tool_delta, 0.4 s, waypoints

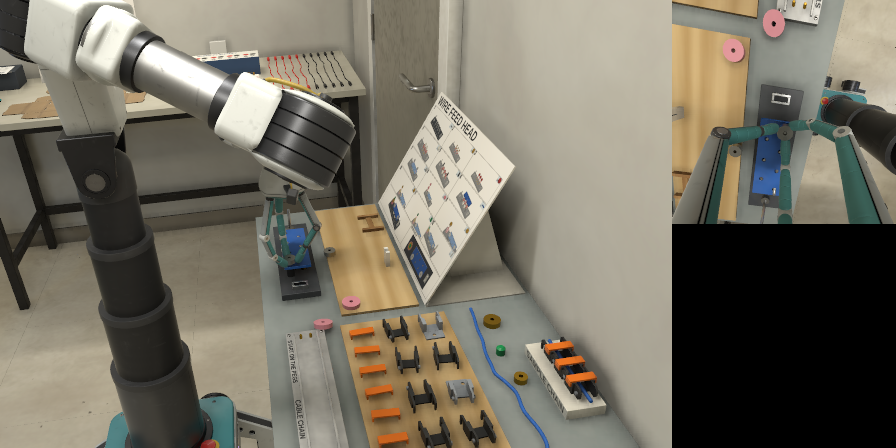R -126 659 1060, 0 100 0, -98 0 21, 18, tips 0 -15 199, 16 5 199, -11 9 199. Camera 715, -3 49 87, 100 5 0

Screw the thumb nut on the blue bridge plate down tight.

R501501500500500475496t500522492i468490487m525481487
